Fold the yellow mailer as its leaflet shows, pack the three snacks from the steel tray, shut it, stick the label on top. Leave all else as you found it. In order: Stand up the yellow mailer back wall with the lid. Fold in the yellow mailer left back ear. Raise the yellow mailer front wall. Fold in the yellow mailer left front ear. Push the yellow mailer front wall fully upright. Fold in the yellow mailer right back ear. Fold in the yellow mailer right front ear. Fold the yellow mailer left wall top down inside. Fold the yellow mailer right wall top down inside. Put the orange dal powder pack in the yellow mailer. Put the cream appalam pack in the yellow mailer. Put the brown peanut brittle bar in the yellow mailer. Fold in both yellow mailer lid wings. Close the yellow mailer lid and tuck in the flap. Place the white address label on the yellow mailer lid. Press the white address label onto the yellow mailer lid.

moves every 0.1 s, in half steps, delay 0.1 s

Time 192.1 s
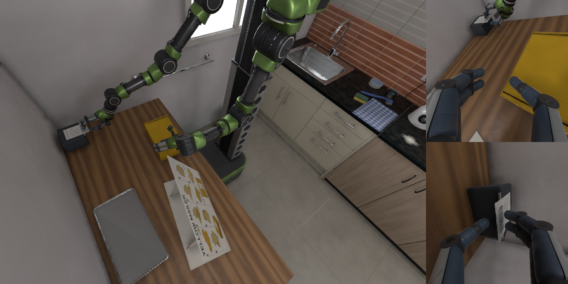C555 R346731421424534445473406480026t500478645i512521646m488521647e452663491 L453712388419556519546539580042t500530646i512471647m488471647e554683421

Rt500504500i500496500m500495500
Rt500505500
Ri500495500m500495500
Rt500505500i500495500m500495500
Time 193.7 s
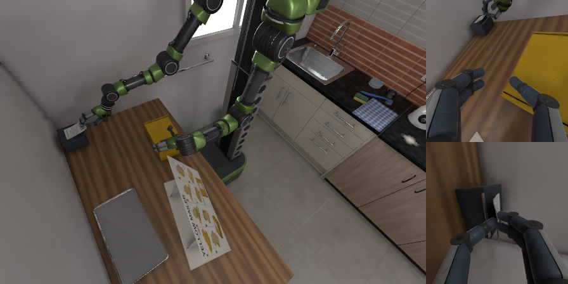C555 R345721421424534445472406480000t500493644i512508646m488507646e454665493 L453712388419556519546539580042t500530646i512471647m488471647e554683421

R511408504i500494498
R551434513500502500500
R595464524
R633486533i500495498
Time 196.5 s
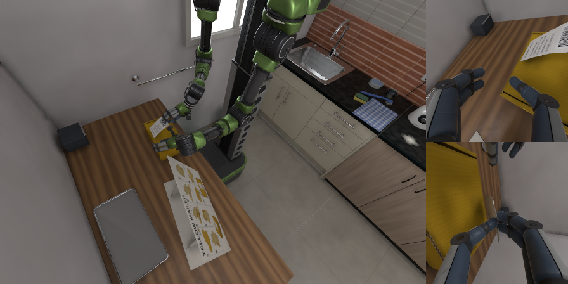C555 R456710426420534450471406482000t500493644i512507646m488507646e504684536 L453712388419556519546539580042t500530646i512471647m488471647e553683421

R507532505504500492500 L441528593500498500500
R510532510507500489500 L440530596
R511530511507500487500 L459530571
R513530510509500485500 L481530538
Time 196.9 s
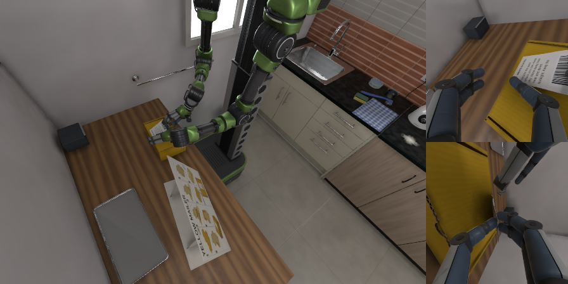C555 R457716426422539451467408479000t500493644i512507646m488507646e505684536 L443716402419556519545539580042t500530646i512471647m488471647e553683424

R513530507509500485500t500505499m500494498 L496530511
R512530506509500488500 L501530502
R508522504507500492500 L501530502
Rt500506497i500494497 L501528502
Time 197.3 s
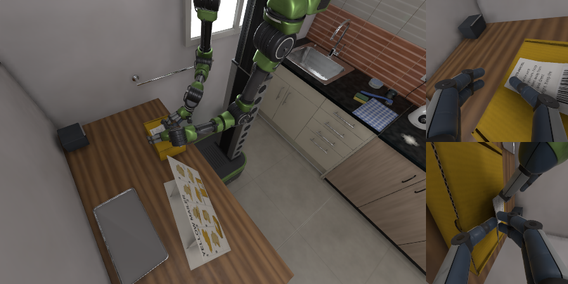C555 R459722427425547453460412475000t500493645i512507646m488506646e505684535 L442722405419556519545539580042t500530646i512471647m488471647e553683425

R502502503
L503514500
Lt500503501
L500512497t500504501
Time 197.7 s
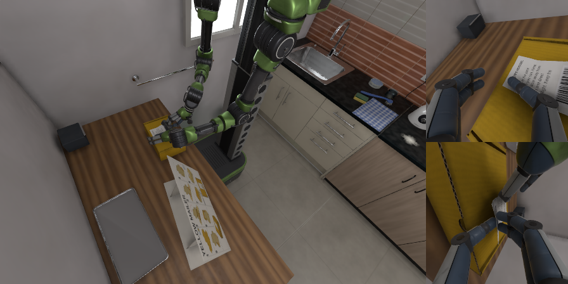C555 R459723428426548454459412474000t500493645i512507645m488506646e505684534 L442723406419555520545539580039t500527645i512471647m488471647e553683425

Lt500505501
Rt500505498i500496499m500495498
Rt500502499i500499499m500498499 Lt500506502
Rt500499500i500501500m500501500
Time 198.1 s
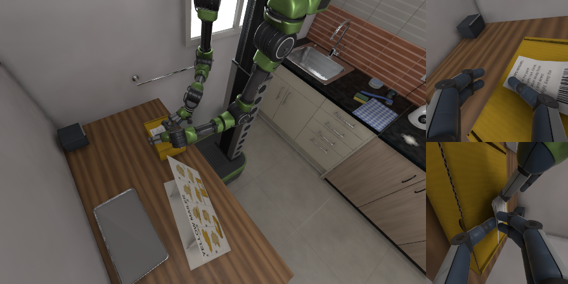C555 R459723428426548454459412474000t500493645i512507646m488507646e505684534 L442723406419555520545538580039t500528645i512471647m488471647e553683425

Rt500498500i500502500m500502500 Lt500506502
Rt500496500i500504500m500504500 Lt500507502
Rt500496500i500505500m500505500
Rt500494500m500506500 Lt500508502
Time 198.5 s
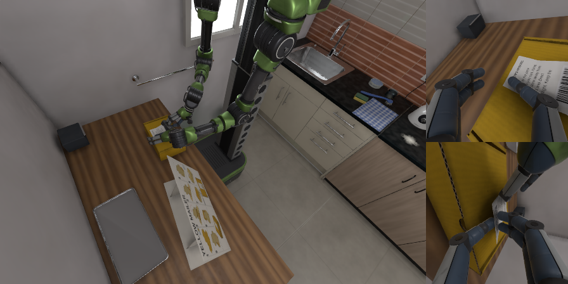C555 R459723428426548454459412474002t500490645i512509645m488509646e505684534 L442723405419555520545538580040t500528645i512471647m488471647e553683425

Rt500494500i500504501m500505500
Rt500494500
Rt500494500i500502501 Lt500509501
R501502502500500497500
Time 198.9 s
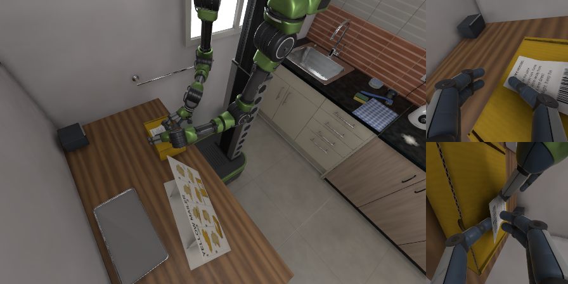C555 R459722428426548454459412474011t500486645i512513646m488514646e505684534 L442723405419555520545538580040t500528645i512471647m488471647e553683425

R502500503509500485500t500495501
R502500503518500471500i500501500
R504498502525500460500 Lt500509502
R503496500528500455500
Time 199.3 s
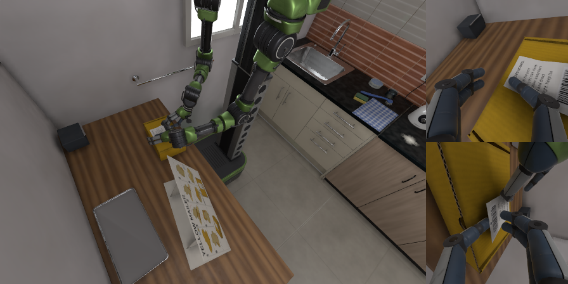C555 R459723428431558457451419469016t500481646i512514646m488515647e505685532 L442723405419555520545538580041t500529645i512471647m488471647e552683425

R504496502528500455500 Lt500509502
R502496503528500458500t500501500 Lt500509502
R504496505519500470500
hold
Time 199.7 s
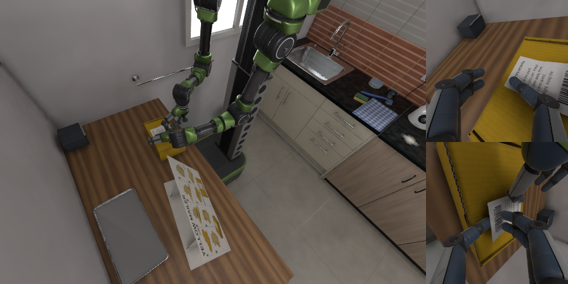C555 R460723428449580468433440458016t500482646i512515646m488515647e502685520 L442723405419555520545538581042t500530645i512471647m488471647e553683425

Rt500502500
R500500500502500499500 Lt500509502
hold
R503500500 Lt500510502
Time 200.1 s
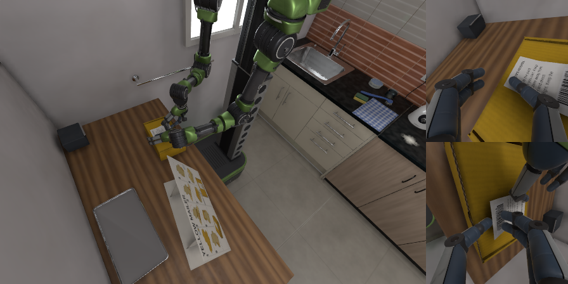C555 R460723428452583470430444456014t500484646i512515646m488515647e501685517 L442723405419555520545538580041t500529645i512471647m488471647e552683425

R520496512
R534490524498498501500
R526468533488482514500
R501450527478466527500
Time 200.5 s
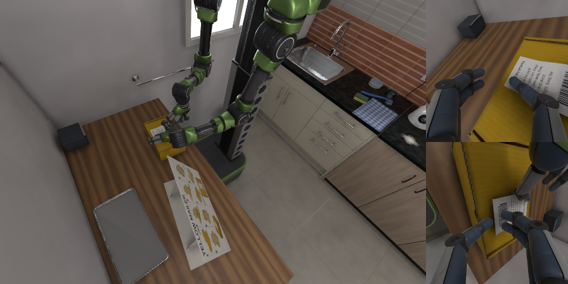C555 R464722431452582470431443456014t500484646i512515646m488515647e502685519 L442723405419555520545538580042t500530646i512471647m488471647e552683425

R460456501480466526500
R428478470 Lt500510501
R407508446
R409530442
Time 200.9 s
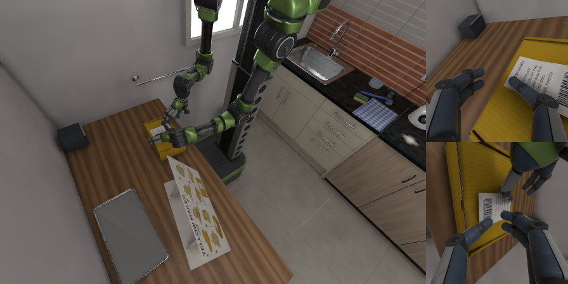C555 R457715430449572453446431452014t500484646i512515646m488515647e504685527 L442723405419555519545539580041t500529646i512471647m488471647e552683425

R434538458
R465536479
R488532494
R498530501
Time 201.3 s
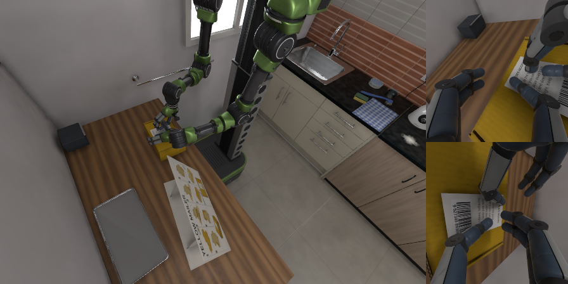C555 R446721423449572454446431452014t500484646i512515646m488515647e500685517 L442723405419555520545538580042t500530645i512471647m488471647e552683425

R513522510
R530514519 Lt500510502
R545508528
R550506532t500494502
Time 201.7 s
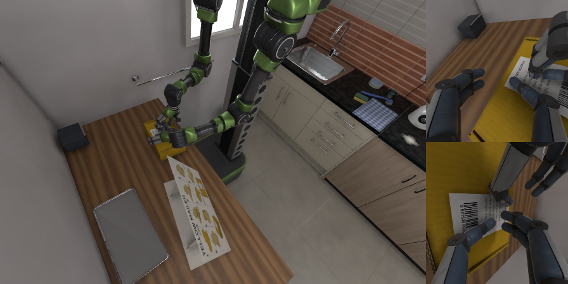C555 R449724424448572454446431452008t500490644i512515646m488515647e501685519 L442723405419555520545538580042t500530645i512471647m488471647e552683425

R549506533500500500500t500492502
R546504530t500491502
R533504522t500491502
Rt500491503
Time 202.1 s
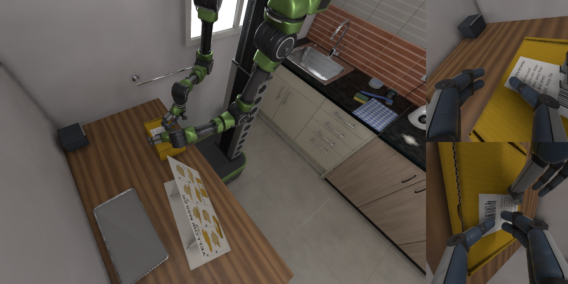C555 R457725429448572453447430452010t500487644i512515646m488515647e504685526 L442723405419555520545538580042t500530645i512471647m488471647e552683425

Rt500491503
Rt500491503
Rt500491503
R502500506t500485503i500504500m500504500 L504510502
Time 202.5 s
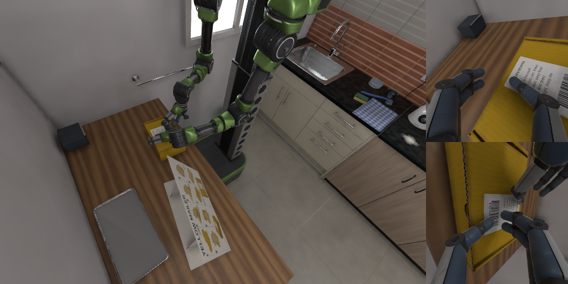C555 R458724430448572453447430452011t500486644i512515646m488515647e505685528 L442723405419555520545538580042t500530645i512471647m488471647e552683425

R509468524t500475502i500513500m500513500 L513478497
R510438545t500469501i500515500m500515500 L528444490
R489426573t500471499 L559426478
R457434590t500493499 L586428467t500496500
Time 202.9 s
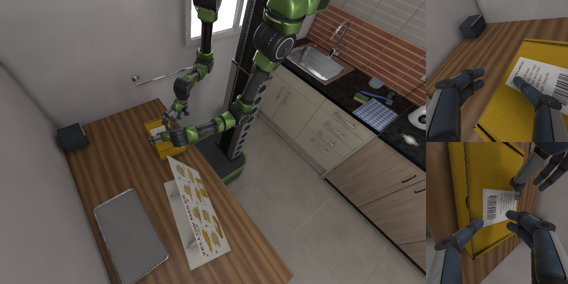C555 R459719434449572453446431452046t500463646i512526647m488526647e506685531 L444718404419556519545538580050t500539647i512471647m488471647e554684425

R431448603t500507499 L608444463t500492499
R421456606t500512500 L612452458t500492499
R415458605t500509500 L613456456497494505500t500495499
R419464600t500505500 L605462458495488509500
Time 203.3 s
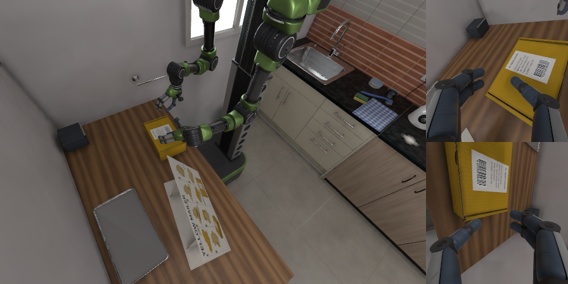C555 R448709451449572453446431452048t500465645i512530646m488530647e511684537 L462708397419555519545539580044t500532646i512471647m488471647e561685429

R443474570 L576472473495488509500
R473486540 L541484488
hold
hold
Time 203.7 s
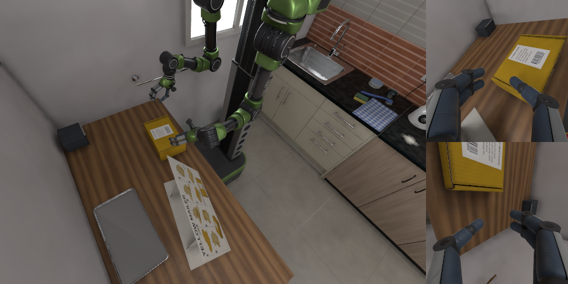C555 R439705462449572453446431452045t500468645i512530646m488530647e516684536 L473704393416552512539543581043t500531646i512471647m488471647e569685435

hold
R500500500
L501500502
hold
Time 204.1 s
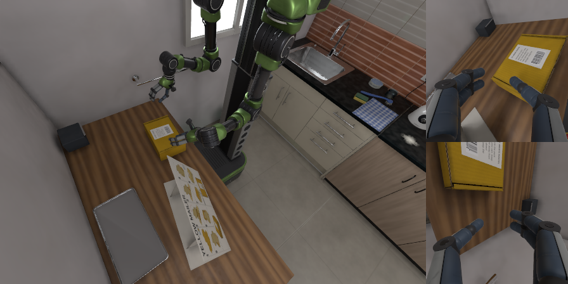C555 R438705462449572454446431452045t500468645i512530646m488530647e516684536 L473704392416552512539543582043t500531646i512471647m488471647e569685435

hold
hold
hold
hold
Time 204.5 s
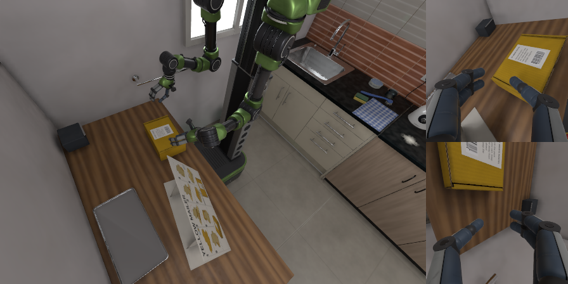C555 R438705462448572454446431452045t500468645i512530646m488530647e515684536 L473704393416552512539543582043t500531646i512471647m488471647e569685435

hold
hold
hold
hold
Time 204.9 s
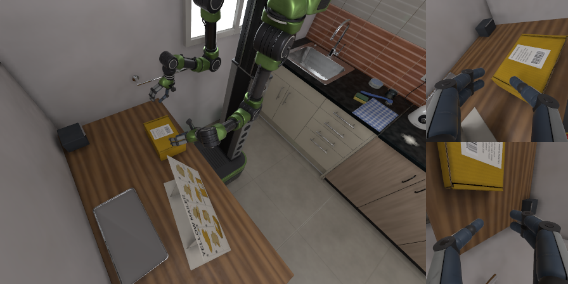C555 R438705462448572454446431452045t500468645i512530646m488530647e515684536 L473704392416552512539543582043t500531646i512471647m488471647e569685435

done
